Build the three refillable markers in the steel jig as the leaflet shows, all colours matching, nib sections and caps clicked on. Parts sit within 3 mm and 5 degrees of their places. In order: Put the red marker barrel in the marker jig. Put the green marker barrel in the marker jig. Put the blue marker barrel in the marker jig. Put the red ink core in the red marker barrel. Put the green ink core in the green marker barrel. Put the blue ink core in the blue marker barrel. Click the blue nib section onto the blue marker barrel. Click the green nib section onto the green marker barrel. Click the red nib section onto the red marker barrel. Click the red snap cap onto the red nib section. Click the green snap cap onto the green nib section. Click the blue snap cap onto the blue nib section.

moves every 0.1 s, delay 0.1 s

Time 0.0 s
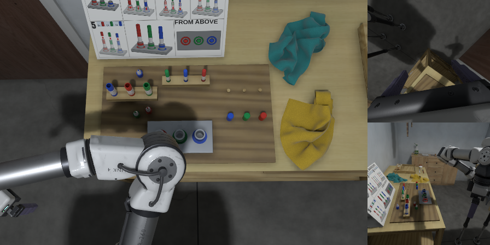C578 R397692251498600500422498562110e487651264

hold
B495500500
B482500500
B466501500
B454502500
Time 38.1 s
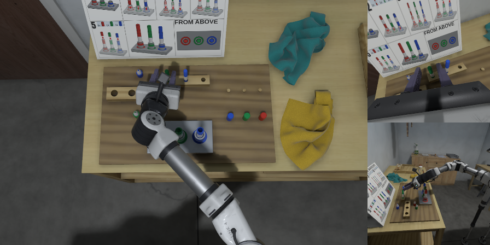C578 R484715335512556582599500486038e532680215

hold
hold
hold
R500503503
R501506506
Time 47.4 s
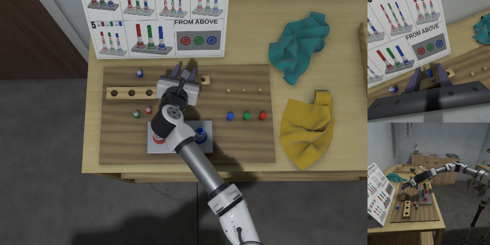C578 R499720340518556581598500478031e533683214

hold
hold
R500498500
R500491500
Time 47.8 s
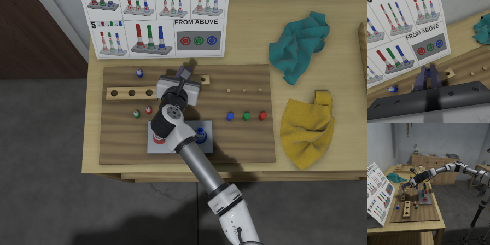C578 R499720340518556581598500478011e533683214

R500482500
R501473499
R502468495500501500500e500478496
R504464483500502500500
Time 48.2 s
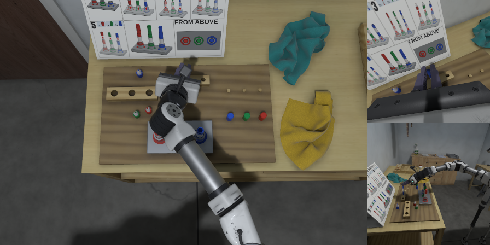C578 R499714339518556581598500478011e533680213

R507461470500503500500
R511465459500504500500
R512470453500505500500
R512476449499506500500
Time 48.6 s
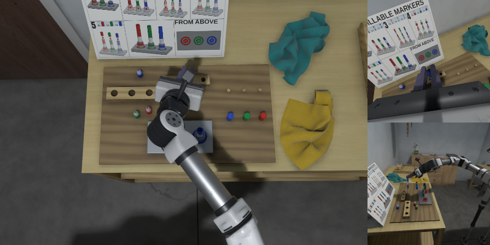C578 R501698328521555580597500474011e537670204

R513480447499505500500e513483456
R513486447500505500500e512486454
R512491450500504500500
R509497462499503500500
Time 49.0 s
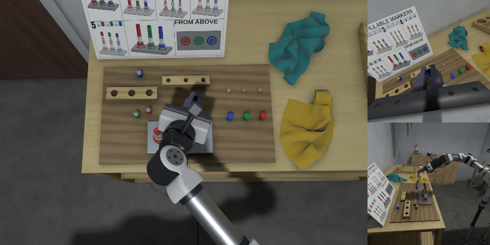C578 R506690306527555579594500467011e542664186

R506503475
R503504487
hold
R500501500
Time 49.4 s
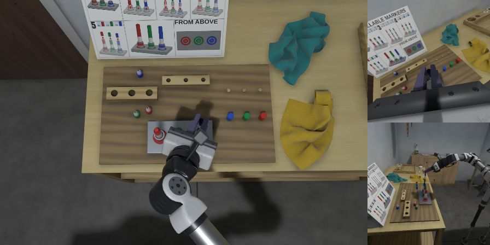C578 R509690294529556578594500465011e545663176

hold
hold
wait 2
R500504500
R500508500
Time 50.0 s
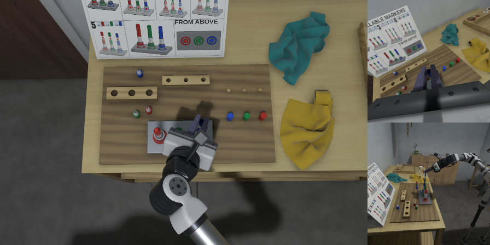C578 R509690294529556577594500465011e545663176

R500514500
R500518500
R499525500
R499532500e503516503
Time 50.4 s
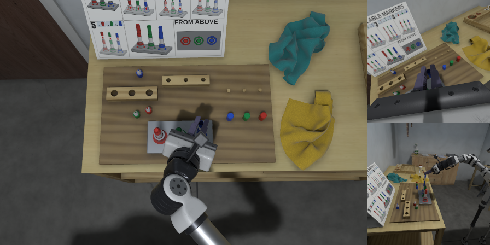C578 R509695294529556577594500465011e545666176

R499535500e503517503
R500534500e503518502
R500528499e502516502
R500521499e502514501
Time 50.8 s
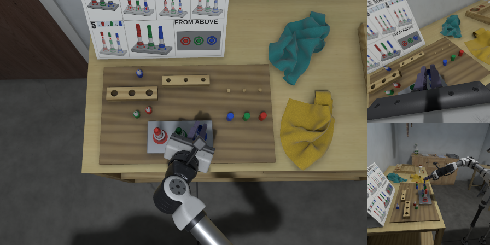C578 R509709294530556577594500465011e547674177

R499511500e501506501
hold
hold
R500500500500500501500
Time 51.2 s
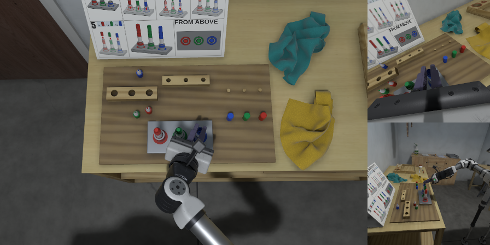C578 R509715294530556577594499465011e547677178

hold
hold
R500500500500500500533
hold
hold
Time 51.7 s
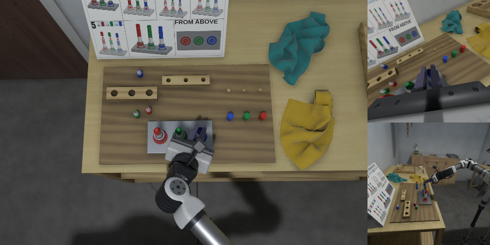C578 R509715294529556578594500465011e547677178

hold
hold
hold
hold
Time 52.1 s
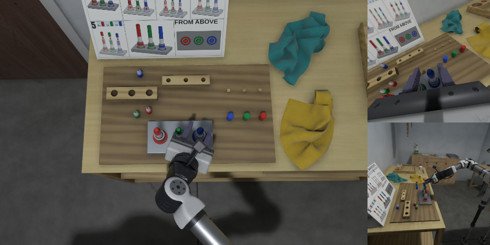C578 R509715294529556578594500465044e547677178

hold
R500497500
R501489503
R496485510
R483489522499498500500
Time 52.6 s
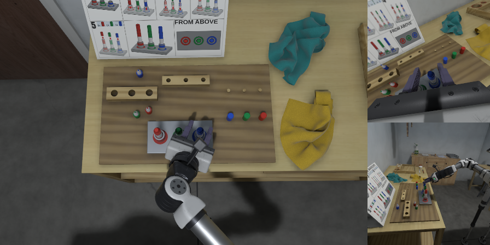C578 R509712295529556578594500465044e547676178

R470496532498497501500e488493542
R463503537497495501500e484494548
R461507537496494501500
R460510537496494501500
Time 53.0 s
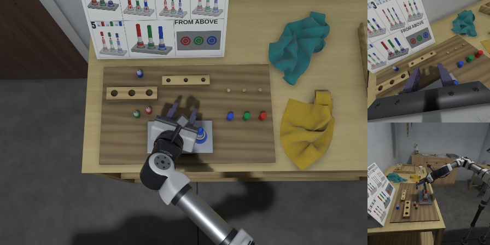C578 R497711309524559577595500470044e543673193

R460512536496494501500
R460513536496493501500
R460515535496493501500
R461518535496494501500
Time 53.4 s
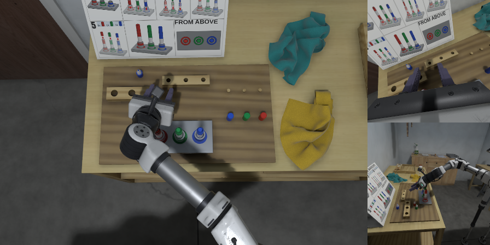C578 R480716324516564575598500479044e533675212

R463520534496494501500
R465522531497495500500
R471523525498496500500
R481521516499497500500e483509516
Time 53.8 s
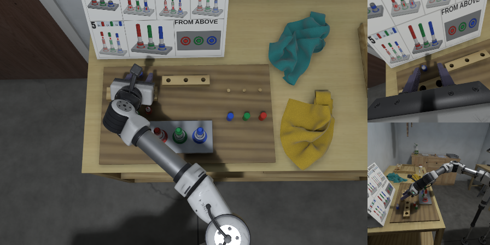C578 R464725338510568572599500486044e521680228

R492517508
R498509503
hold
hold
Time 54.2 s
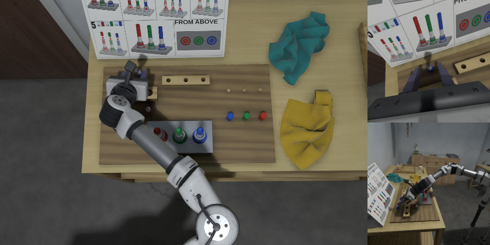C578 R461730342509569572599500488044e516683232

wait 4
R500505501
R500511504499500500500
R500516507
R501519509
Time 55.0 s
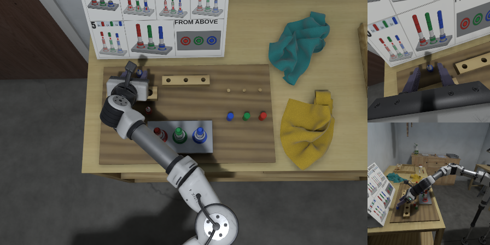C578 R461732342509569572599500488044e516684233

R501518508
R500516507
R501512506
R501509504
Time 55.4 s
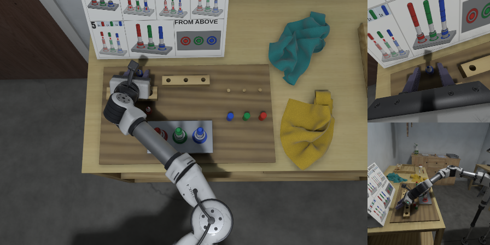C578 R461740346509569572599500488044e513689235

R500505502
hold
R500500500
hold
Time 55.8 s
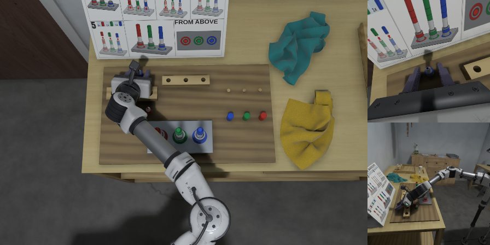C578 R461742347509569572599500488044e513690235

R500500500500500500460
R500500500500500500460
R500500500500500500460
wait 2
R500500500500500500467
hold
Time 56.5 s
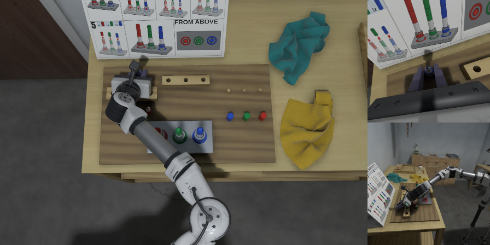C578 R461742347509569572599500488019e513690235

hold
R500499500
R500492500
R501482499
R506471494500501501500
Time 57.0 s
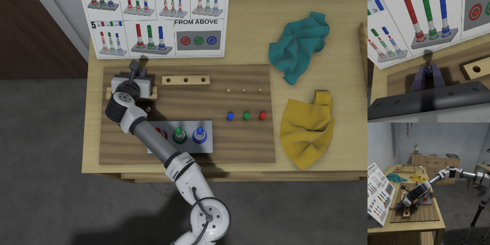C578 R461741347509569572599500488019e513690235

R513465487500502500500
R521464478500504500500e520476482
R527467472500505500500e525475475
R531471468500505500500
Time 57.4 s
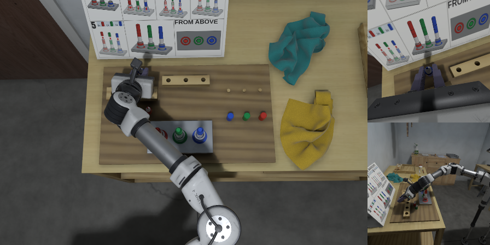C578 R466728342511569572599500485019e518682230

R534475465499505500500
R534478464499506500500
R535481463500506500500
R536484462500506500500
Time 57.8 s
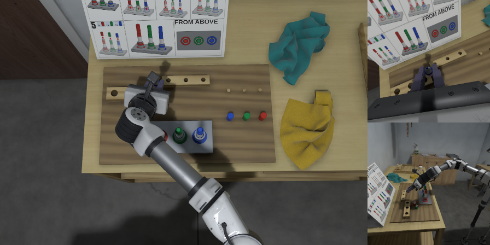C578 R480716327516569571598500478019e529674217

R536485462500506500500
R536487461499505500500
R536489462499505500500
R535492463500505500500
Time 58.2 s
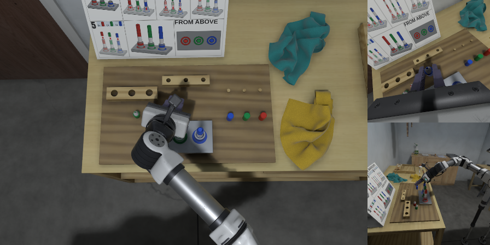C578 R494710311522569569595500470019e539670200

R532496465500504500500
R525501473
R516505483500501500500
R507505493500501500500
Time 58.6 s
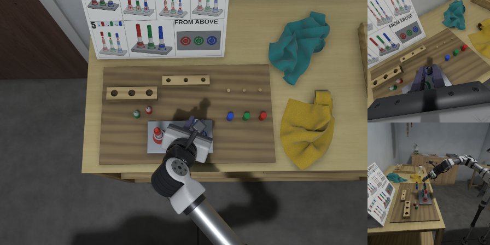C578 R507708296525569568594500465019e545670183

R502503498
hold
hold
hold
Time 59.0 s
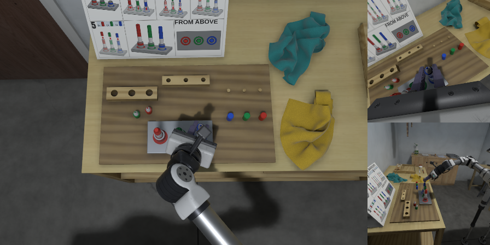C578 R509710295526569568593500464019e546671180

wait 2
R500502500
R500505500e500499500
R500510500
R500512500
R500512500
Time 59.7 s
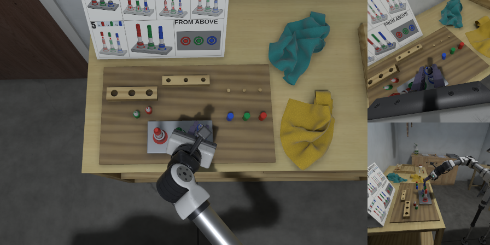C578 R509712295526569568593500464019e546671180

R500509500
R500508500499500500500
R500508500
R500510500
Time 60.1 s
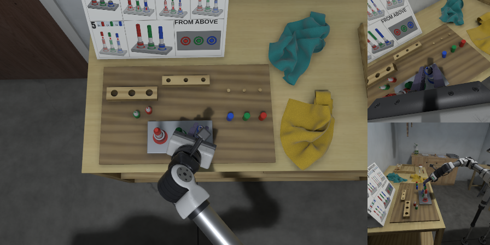C578 R509715295526569568593500464019e546673181

R500513500498500501500
hold
hold
R500507501
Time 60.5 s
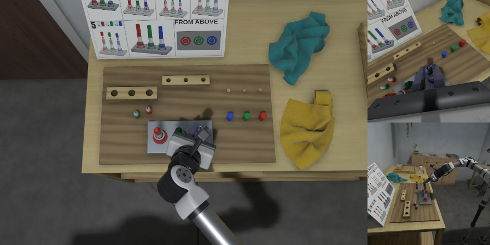C578 R509716294526568568594500465019e546674181

R500502500499500501500
R500497500
R500493500
R500492500
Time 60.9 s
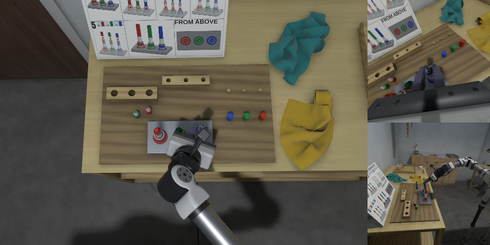C578 R509715295526569568594500465019e546673181

hold
hold
hold
R500504500
R500507500
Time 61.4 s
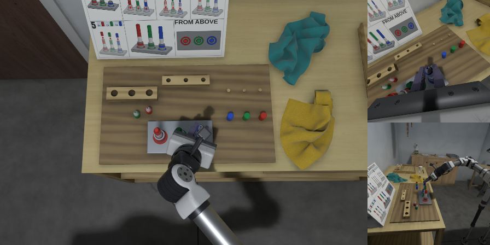C578 R509713295526569568594500465019e546672181

R499506500
hold
hold
hold
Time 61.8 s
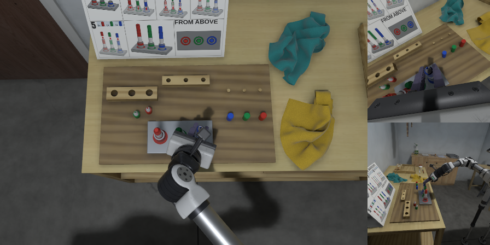C578 R509715295526569568593500465019e546674181

R500501500500500500525
hold
hold
hold
hold
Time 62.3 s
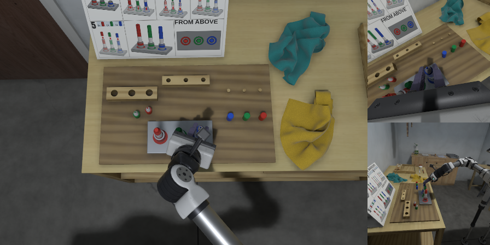C578 R509716295526569568594500465027e546674181

hold
R500495499
R500487499
R495477500500501500500
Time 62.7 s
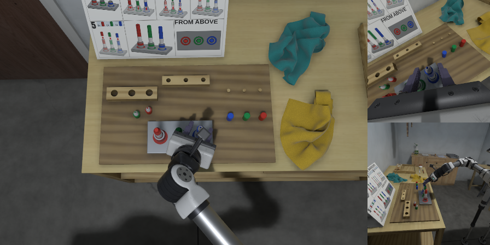C578 R509715294526569568593500465044e546673181

R486468502501502500500e493478509
R473472505502502499500
R460486509502503499500
R452501513502504499500
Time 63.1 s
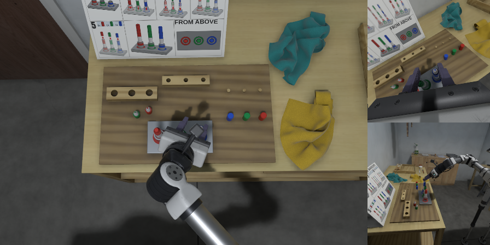C578 R503704295527568568593500463044e544666184

R450511514502504499500
R452516513503504499500
R454521512503504498500
R455525511503504498500e469504548
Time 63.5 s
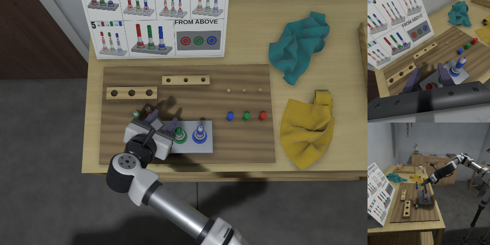C578 R483707301532565569590500457044e535664204

R457528511503504499500
R461531510503504499500
R466534509502503499500
R475532507501502499500
